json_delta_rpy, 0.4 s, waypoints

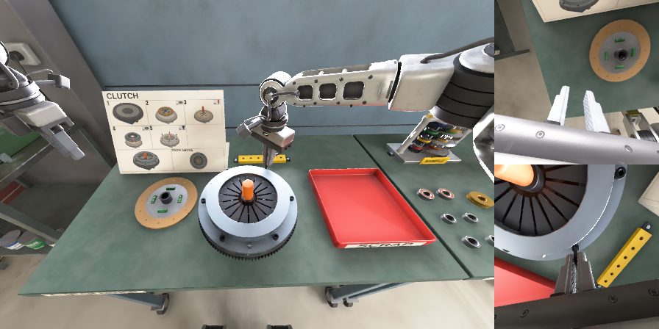R 487 -63 143, 0 0 -100, 72 69 0, 5. L 419 419 233, 0 0 -100, -34 -94 0, 24. Base. Head 0 45. Camera 121 0 490, 71 0 -71, 0 -100 0

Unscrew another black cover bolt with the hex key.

{"right": {"position": {"x": 1.0, "y": 1.2, "z": -1.1}, "rotation": {"roll": 0.4, "pitch": -0.3, "yaw": 13.8}, "grip": 0.00}, "left": {"position": {"x": 0.1, "y": 0.0, "z": -0.1}}, "base": {"forward": 0.0, "left": 0.1, "turn_left": 0.0}}
